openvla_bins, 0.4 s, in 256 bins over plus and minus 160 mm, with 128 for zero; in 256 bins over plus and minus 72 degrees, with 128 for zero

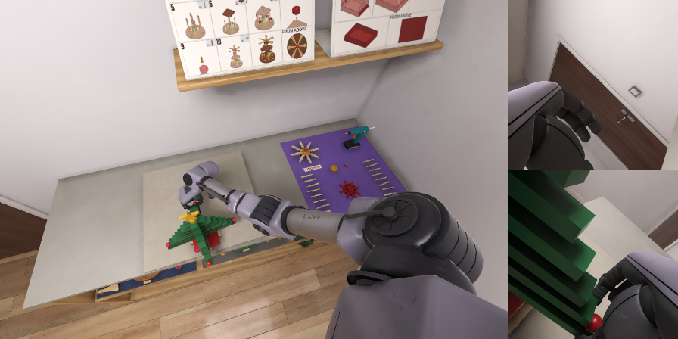R -269 158 900, 0 53 85, -93 32 -20, 15, tips 15 22 125, 22 60 124, 5 45 62, -12 43 56, -28 40 51. L -422 436 374, -64 16 76, 57 76 32, 42, tips 15 -18 124, 23 -76 125, 5 -75 125, -13 -76 122, -34 -76 109. Base. Head -60 58. Camera 944, 0 -54 -84

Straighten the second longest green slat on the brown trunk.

126 129 127 128 127 127 0 129 140 124 127 119 125 128 128 128 128 128 128 128 128 128 128 128 128 128 128 128 112 128 128 128 128 128 128 128 128 128 128 128 128 128 128 128 128 128 128 128 128
